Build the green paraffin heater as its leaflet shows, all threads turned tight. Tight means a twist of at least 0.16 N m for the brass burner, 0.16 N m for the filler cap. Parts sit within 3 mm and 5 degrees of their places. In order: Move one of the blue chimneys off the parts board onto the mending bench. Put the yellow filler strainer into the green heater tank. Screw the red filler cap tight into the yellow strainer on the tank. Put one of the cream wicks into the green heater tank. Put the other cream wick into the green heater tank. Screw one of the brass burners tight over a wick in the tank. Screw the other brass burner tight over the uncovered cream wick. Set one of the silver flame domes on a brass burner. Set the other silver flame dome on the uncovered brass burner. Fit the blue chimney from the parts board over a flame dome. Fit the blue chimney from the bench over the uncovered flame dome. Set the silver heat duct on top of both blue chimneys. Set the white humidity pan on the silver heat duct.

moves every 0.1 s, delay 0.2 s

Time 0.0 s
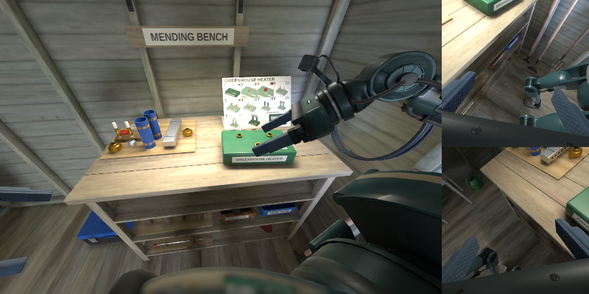C538 R522549321428566520537512592110e625534274 L426560278568563539550499414110e375562192 E472538

hold
R500498500 L500498500
R500492500e500492500 L500492500e500492500
R500484500e500483500 L500484500e500483499
R500478500e500478500 L500477500e500478500
R500474500e500478502 L500473500e499477503
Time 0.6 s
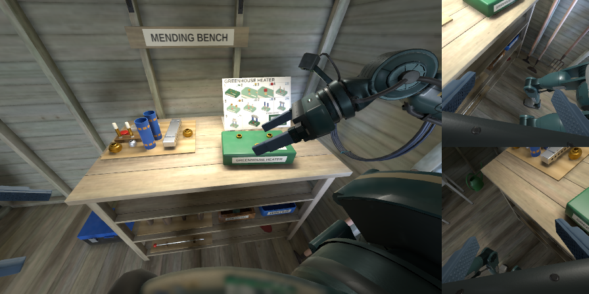C538 R522548321428566520537512592110e625534274 L426560278568563539550499414110e375562193 E472538

R500475500e500480502 L500476500e499479502
R500480500e500481501 L500481500e500481500
R500481500e500481500 L500481500e500481500
R500480500e500481500 L500480500e500481501
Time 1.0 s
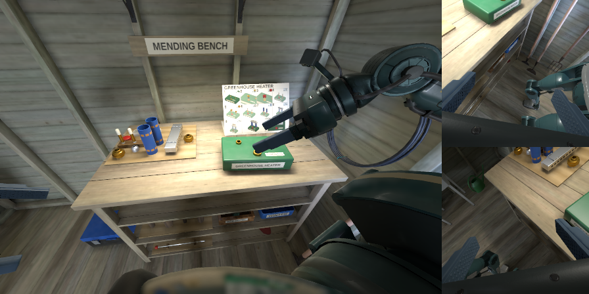C538 R522547321428566520537512592110e625535275 L426558278568563539550499414110e374562193 E472538

R500481500e500481500 L500481500e500481500
R500481500e500481500 L500482500e500481499
R500482500e500481500 L500482500e500481500
R500483500e500481499 L500482500e500482500
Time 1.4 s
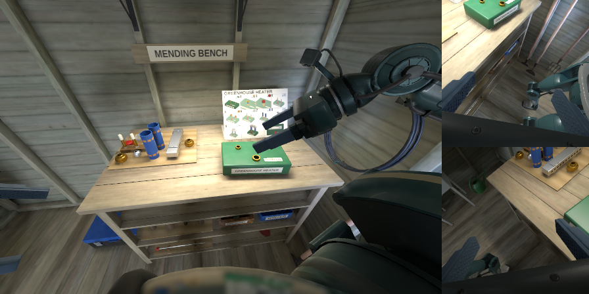C538 R522547321428566520537512592110e625535275 L426558278568563539550499414110e374562193 E472538

R500487500e501481497 L500486500e501483498
R500493500e501486496 L500494500e501487495
Le501494497
L500500500
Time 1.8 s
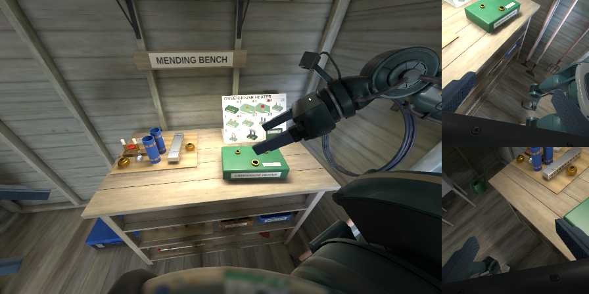C538 R522548321428566520537512592110e625534275 L426559278568563539550499414110e374562193 E472538

hold
hold
hold
L494500501499498501500
L478502502498495504500e498487491
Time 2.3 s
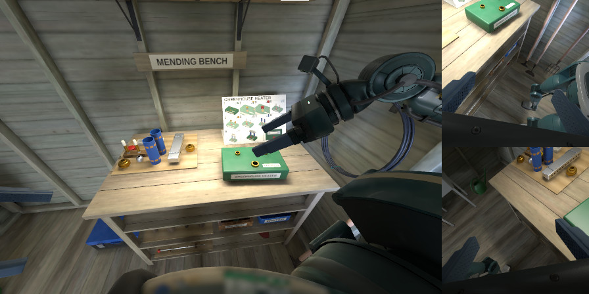C538 R522549321428566520537512592110e625534274 L426561278568563539550499414110e375562192 E472538

L460502502497490508500e498476484
L452501500496488509500e499473480
L459499498497490507500e500477483
L477500499498494504500e500487491
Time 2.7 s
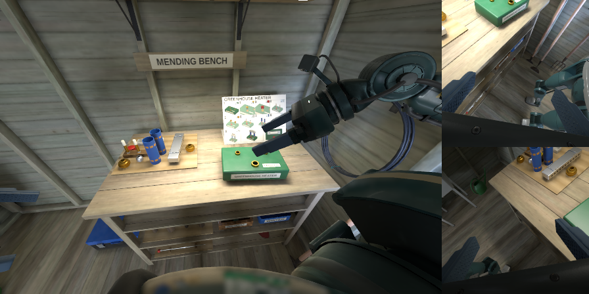C538 R522549321428566520537512592110e625534274 L418561279561568542557500418110e374557189 E472538

L493499500
hold
L500500500
hold
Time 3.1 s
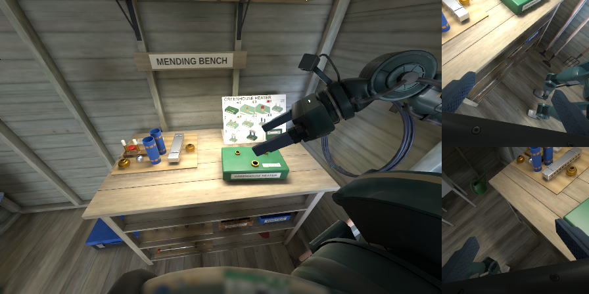C538 R522548321428566520537512592110e625534274 L406560278552573545565502424110e374550184 E472538

R500500501
R501500505498502500500
R503501511496504500500e498504510
R504502519494506500500e497510518
R505503527491509500500e496511523
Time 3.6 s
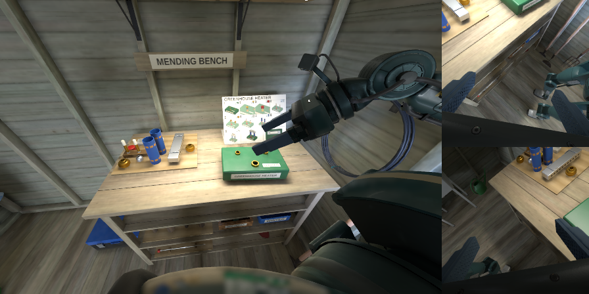C538 R522548321428566520537512592110e625534275 L406560278552573545565502424110e374550184 E472538

R506506533489511499500e493510529 L500500500
R506509538487514497500e491509533
R506511542486516494500e487505538
R507513545486518491500e484500539
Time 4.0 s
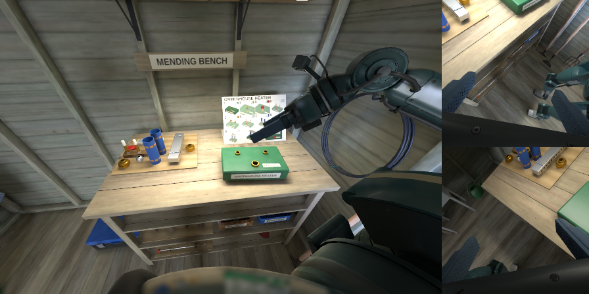C538 R524550332431569521548524584110e623538284 L406561278552573545564502424110e374550184 E472538

R509514547488520488500e480495538
R511513545490522486500e479489535 Le499497499
R514510544491525485500e478483532 Le500498499
R518503542495525484500e478479526
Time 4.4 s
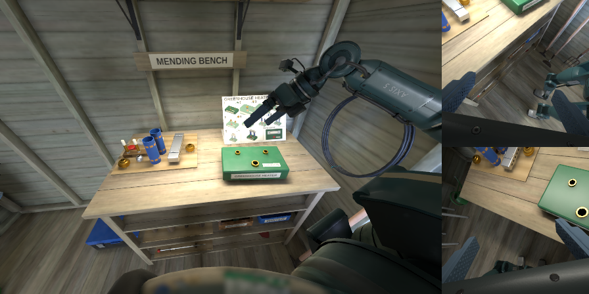C538 R527555351445581522571531563110e616538300 L406560278552573545565502424110e374550184 E472538

R522498538497525484500e480478521
R523493532499523485500e482475515
R521491525501520487500e485478511
R518490519503516490500e489484507
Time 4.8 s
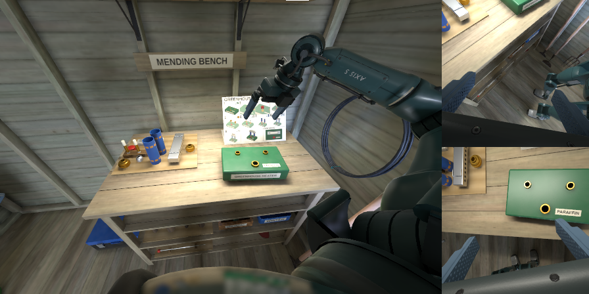C538 R534558369475593528594516531110e607531312 L406561278552573545565502424110e374551184 E472538

R513493512502511493500e493489504
R507496506501506497500
R502499502
hold
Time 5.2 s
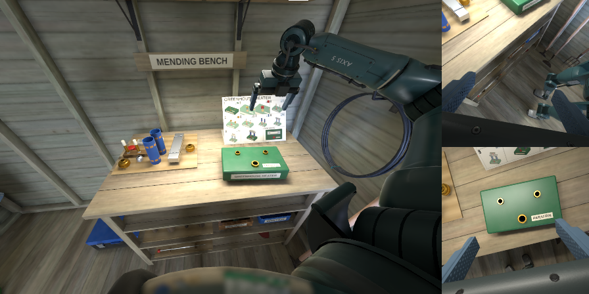C538 R542554378497594534600501507110e602523315 L406561278552573545565502424110e374551185 E472538

hold
B501501500
B505504502
B511508504
R498500501500500499500 B518513506
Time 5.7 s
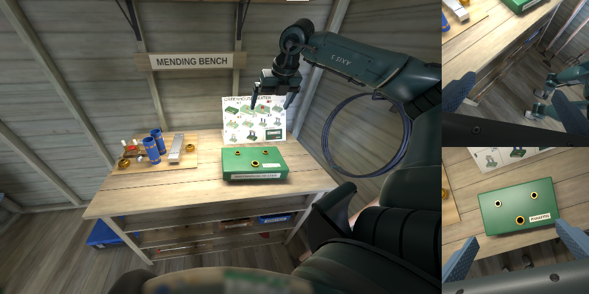C538 R542554378498594534600501505110e601523315 L406561278552573545564502424110e374551185 E472538

R498500501 L498501501500500500500 B524518508
B529522510
B535526511
B539529512
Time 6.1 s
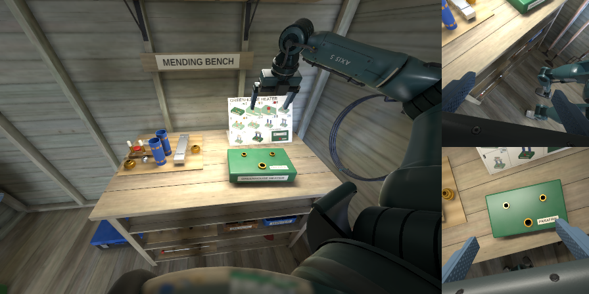C538 R542554378498594534600500505110e601523315 L406561278552573545565502424110e374551184 E472538

B542532514
B546535516
B548537516
B550539516
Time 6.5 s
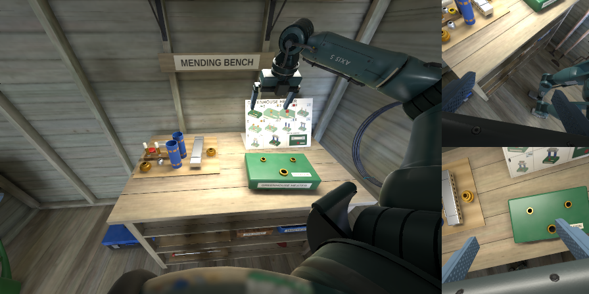C538 R542554378498594534600500505110e601523315 L406561278551573545565502424110e374551184 E472538

B551539517
B551539517
B551539517
B549537517
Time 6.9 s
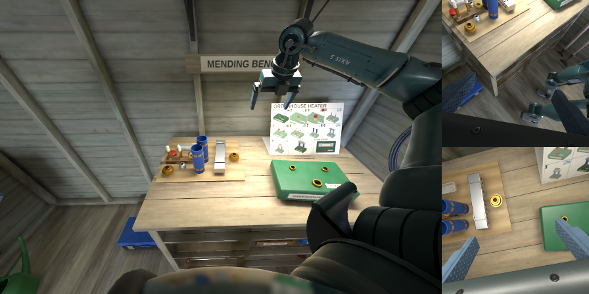C538 R542554378498594534600500505110e598523317 L406561278552573545565502424110e372551185 E472538

B548536516
B545534515
B541531514
B536528512
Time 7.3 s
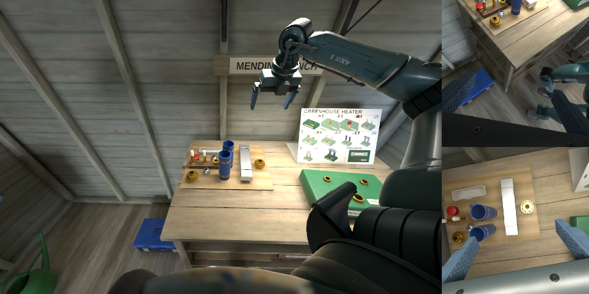C538 R542554378498594534600500505110e598523317 L406561278552573545564502424110e372551185 E472538

B532524510
B527521509
B522516508
B515511505
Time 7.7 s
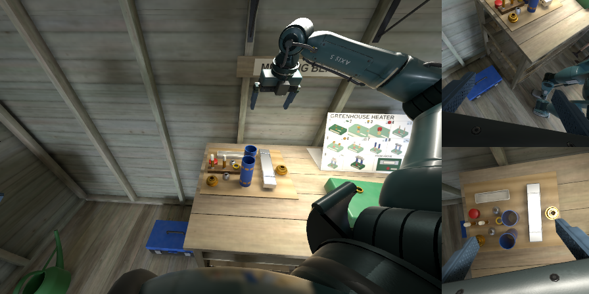C538 R542554378498594534600500505110e602523315 L406561278552573545564502424110e374551185 E472538

L502499499 B509507503
hold
hold
hold
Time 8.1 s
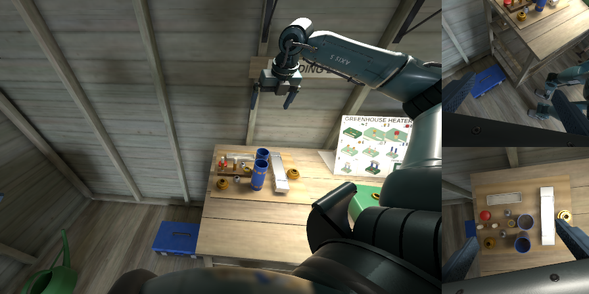C538 R542554378499594534600500505110e602523315 L406561278552573545564502424110e375551184 E472538

hold
hold
hold
hold
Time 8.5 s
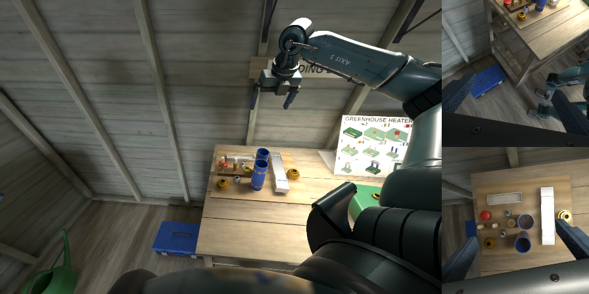C538 R542554378498594534600500505110e601523315 L406561278552573545564502424110e374551184 E472538

hold
E488501
E461504
E429508
E405511
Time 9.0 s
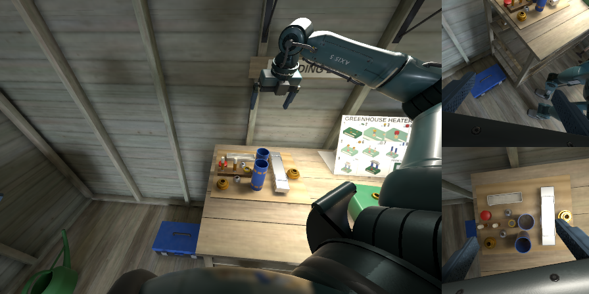C538 R541554379498594534600500506110e601523316 L406561277551573546565502424110e375551183 E472538

E401511
E420509
hold
hold
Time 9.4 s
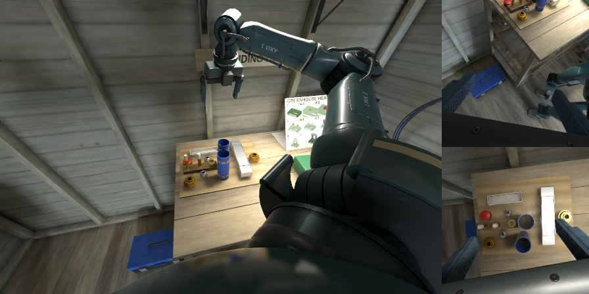C540 R498553384489594532594500534110e572522341 L396560249536573558584502445110e392550150 E456540

hold
hold
hold
hold
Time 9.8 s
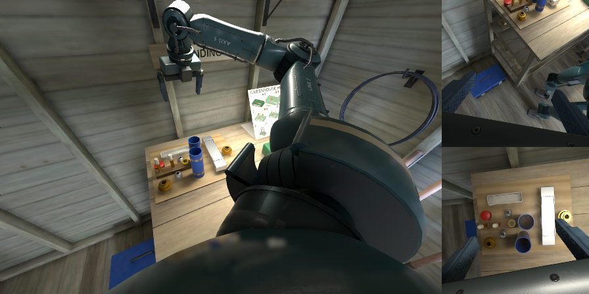C541 R464553380482594529584500554110e547522354 L395560226523573565594502465110e412550129 E443541

hold
R501512501500501500495
R502525502500501500486
R503537503499502499500
R504544503499502499490
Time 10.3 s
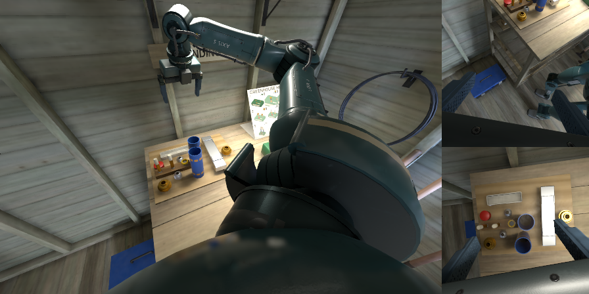C541 R464556380482594529585500553102e547522354 L395560226523573565594502465110e413550129 E443541

R505550503499502499500
R505550503499502500491
R504550504499502500500
R504546503499502499497
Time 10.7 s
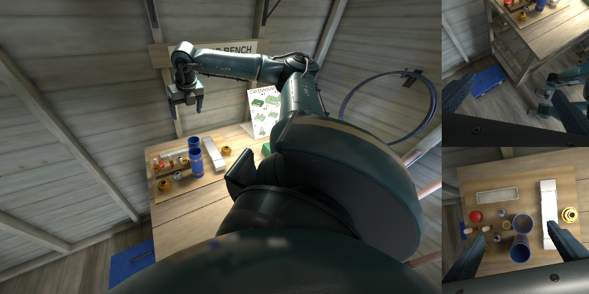C541 R466575381484595528586499551083e549528355 L395560226523573565594502465110e413550129 E443541

R503537502e498505501
R502526502500501500500e500500500
R501513501
hold
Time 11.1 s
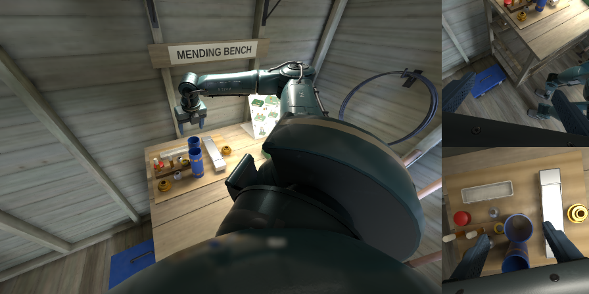C541 R468592382486595527587499549076e550532355 L395560226523573565594502465110e413550129 E443541

hold
hold
R500509500
R501519499500501500500
R501526499
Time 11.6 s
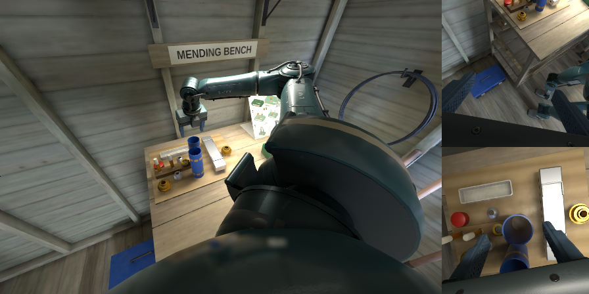C541 R468595383485595528587499549076e550532355 L395560226523573565594502465110e412550129 E443541

R501529500
R501530500
R500527500
R500522500
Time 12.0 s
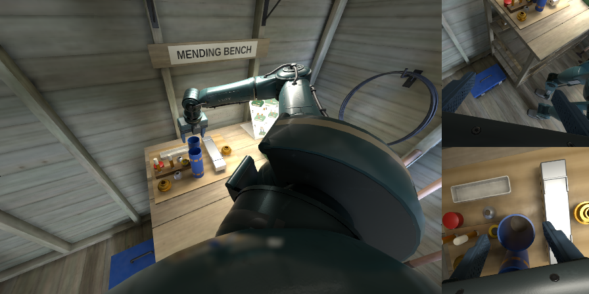C541 R468605382486595527588500548076e548534355 L395560226523573565594502465110e412550129 E443541

R500518500
R500511500
hold
hold
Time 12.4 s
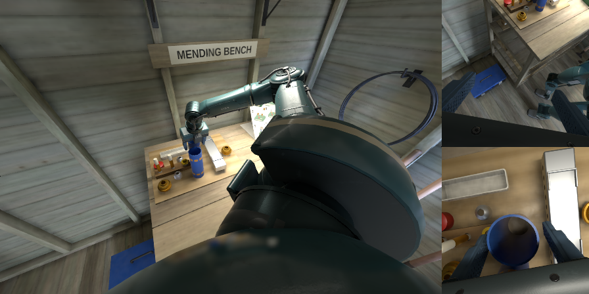C541 R468616382486595527588500548076e546536356 L395560226523573565594502465110e412550129 E443541

R500499500500500500472
hold
hold
hold
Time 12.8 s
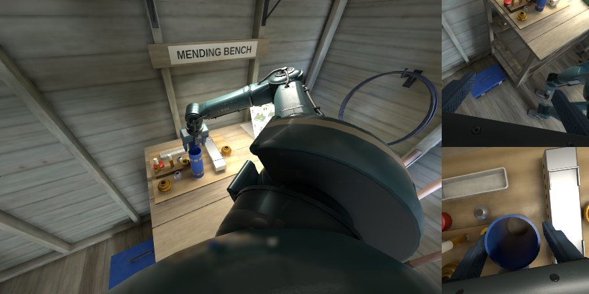C541 R468616382485595527588500548071e546536356 L395560226523573565594502465110e412550129 E443541

hold
hold
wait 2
R501487500500500500490
R502473501
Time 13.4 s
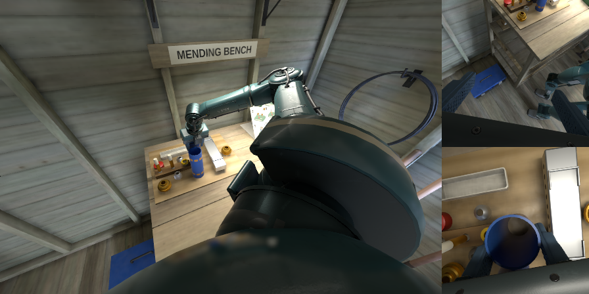C541 R468616382485595527588500548055e546536356 L395560226523573565594502465110e412550129 E443541

R505461502500501500500
R510455505500502500500
R521456511500504500500
R531463516500506500500
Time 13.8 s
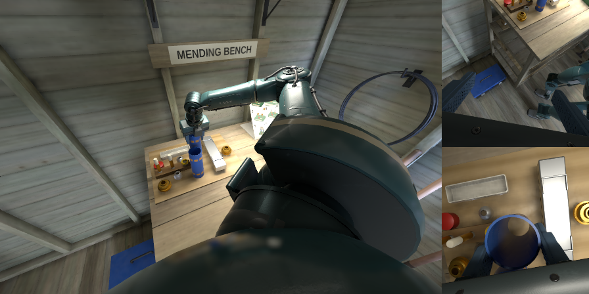C541 R470604383486595528588500547055e549535355 L395560226523573565594502465110e413550129 E443541

R539475520500508500500
R544486522500509500500
R547497524500510500500
R548505524500510500500
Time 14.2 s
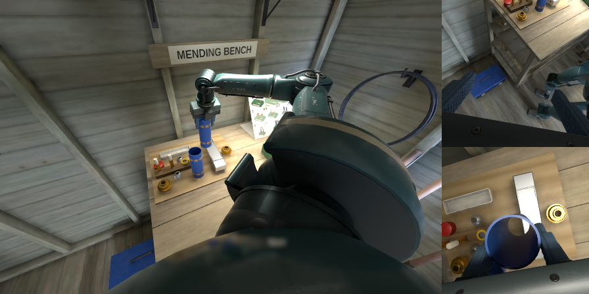C541 R484590391488595529592500538055e560537351 L395559226523573565594502465110e412550129 E443541

R547511523500510499500
R546514523500510499500
R545517523500509500500
R544520522500509500500e513509489
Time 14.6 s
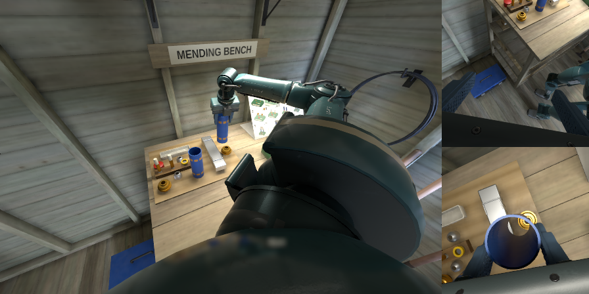C541 R504593401493595530597499524055e571542345 L395559226523573565594502465110e412550129 E443541

R543523521501509500500e511510490
R541525521501509500500
R539528520500508500500
R536530518500507499500
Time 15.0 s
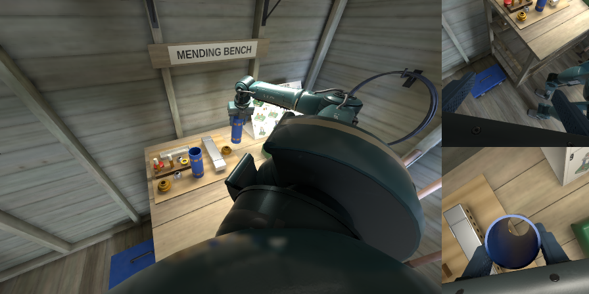C541 R523602411497595531599499511055e577546340 L395560226523573565594502465110e412550129 E443541

R526527512500505499500
R515520507501503500500
R507511503
R502503501500501500500
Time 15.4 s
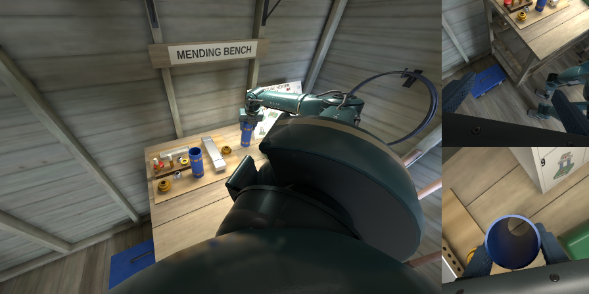C541 R536614417500595531600499502055e578546339 L395560226523573565594502465110e412550129 E443541

hold
hold
R500503500
R500506500
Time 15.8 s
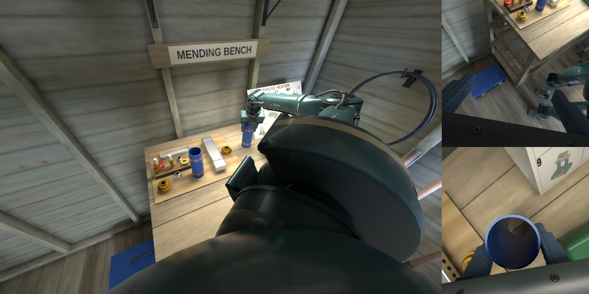C541 R537616418501595531600499501055e577546340 L395560226523573565594502465110e413550129 E443541

R500507500
R499506501
hold
hold
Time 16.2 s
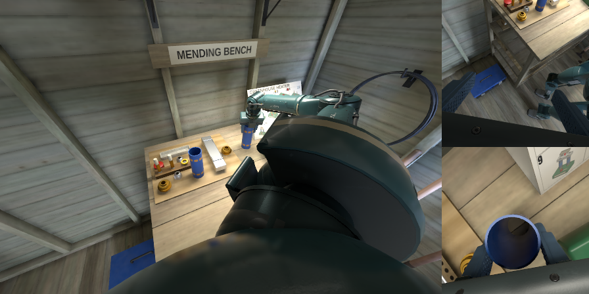C541 R537618418501595531600499501055e577546340 L395560226523573565594502465110e413550129 E443541

hold
R500500500
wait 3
R500501500500500500516
hold
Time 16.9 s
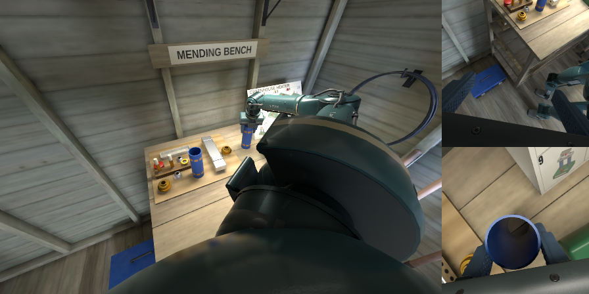C541 R537618418501595531600499501055e577545340 L395560226523573565594502465110e413550129 E443541

hold
hold
hold
hold
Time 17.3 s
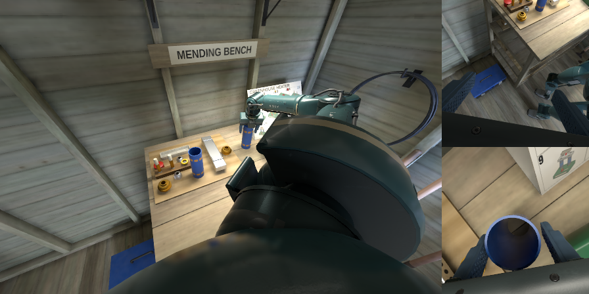C541 R537618418501595531600499501071e576545341 L395560226523573565594502465110e413550129 E443541

R500487500
R500474500
R499465499500499500500
R496463497499498500497
R483469491498495500500
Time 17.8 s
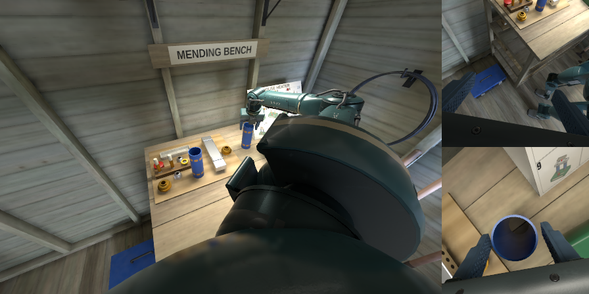C541 R537611418501595531600499501071e578546340 L395560226523573565594502465110e413550129 E443541

R470479485497491500500
R458490479495487499500
R452498476494486499495
R450503475495485499500
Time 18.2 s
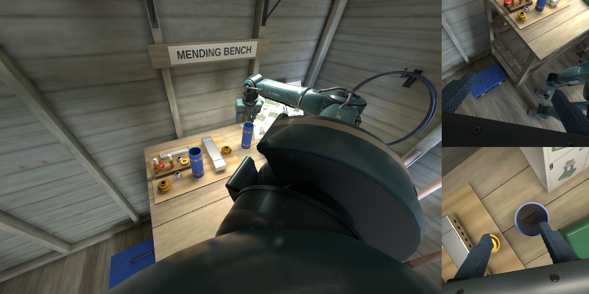C541 R528599414498596528599499511068e578545340 L395560226523573565594502465110e413550129 E443541

R450506474495485499500
R451508474494485499500
R451510474494485499495
R452512475495485498500
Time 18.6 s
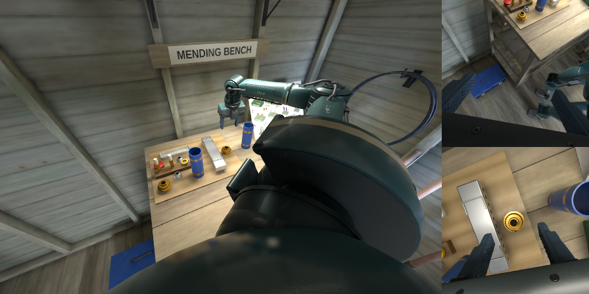C541 R509601404495598521595499530063e571542345 L395560226523573565594502465110e412550129 E443541

R452512475495485498500e466490516
R453513476496485498500e462489515
R454515476496485497495e459490514
R454516476496486497500e457492512
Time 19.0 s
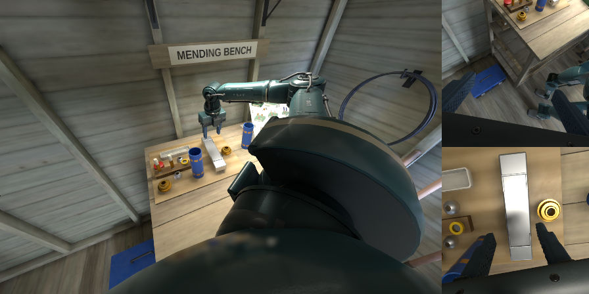C541 R486607391494599510585499553058e558539352 L395560226523573565594502465110e413550129 E443541

R455516477496486497500
R456520478496486497500
R459522479497487497497
R469521484498490498500
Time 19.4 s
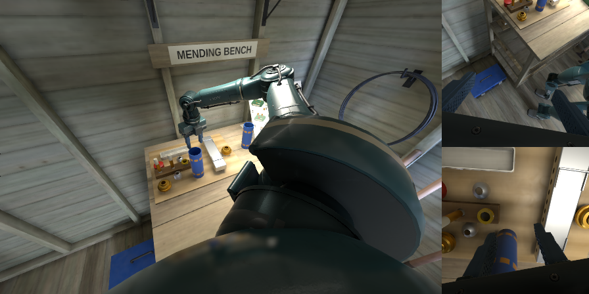C541 R469613382497600504574499567053e539534357 L395560226523573565594502465110e413550129 E443541

R481518490498494499500
R492511496
R497504499
hold
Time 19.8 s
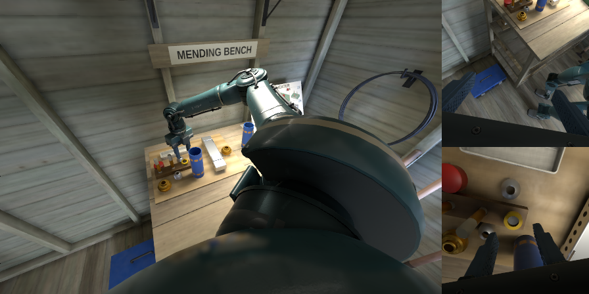C541 R456622374501600500563500578050e523537358 L395560226523573565594502465110e413550129 E443541

hold
R500512500
R500524499
R500528499
R500524500
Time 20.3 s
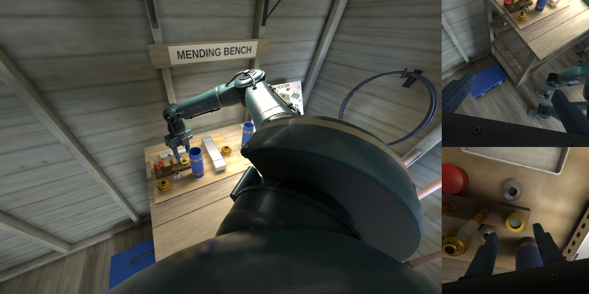C541 R455625374500600500563500578050e522538358 L395560226523573565594502465110e412550129 E443541

R500514500
hold
hold
R500500500501500500475
